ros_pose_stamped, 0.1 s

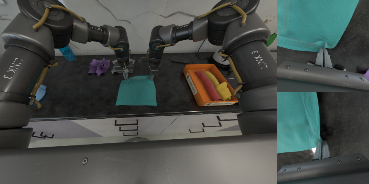R 577 -126 23, 0 -1 -100, 100 -1 0, 2. L 586 60 27, -1 -1 -100, 0 100 -1, 2. Base. Head -3 56. Camera 121 -4 521, 56 -3 -83, -5 -100 0
right_pose: {position: {x: 0.5769, y: -0.1256, z: 0.0225}, orientation: {x: 0.709, y: 0.705, z: -0.003, w: 0.001}}
right_gripper: {position: 0.0019}
left_pose: {position: {x: 0.5860, y: 0.0603, z: 0.0272}, orientation: {x: -0.001, y: -1.000, z: 0.004, w: 0.003}}
left_gripper: {position: 0.0024}
base: {forward: 0.0000, left: 0.0000, turn_left: 0.000}
head: {pan: -0.054, tilt: 0.979}

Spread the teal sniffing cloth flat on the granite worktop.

right_pose: {position: {x: 0.5769, y: -0.1262, z: 0.0219}, orientation: {x: 0.709, y: 0.705, z: -0.002, w: 0.002}}
right_gripper: {position: 0.0000}
left_pose: {position: {x: 0.5849, y: 0.0615, z: 0.0243}, orientation: {x: -0.001, y: -1.000, z: 0.001, w: 0.001}}
left_gripper: {position: 0.0000}
